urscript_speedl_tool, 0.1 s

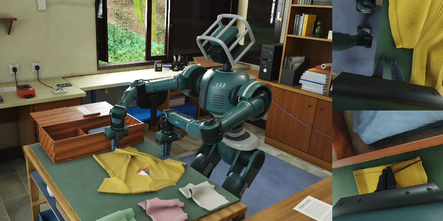R -234 718 1511, -14 97 19, 82 1 57, 2. L 20 740 1506, -6 100 8, -82 0 -57, 19. Base. Camera 764, 1 32 95, 100 -3 0

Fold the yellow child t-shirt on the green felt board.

speedl(in_tool([0.000, -0.018, 0.001, 0.00, 0.00, 0.00]), a=5) # right
rq_move(255) # right
speedl(in_tool([0.000, 0.000, 0.000, 0.00, 0.00, 0.00]), a=5) # left
rq_move(211) # left
set_base([0.000, 0.000, 0.00])
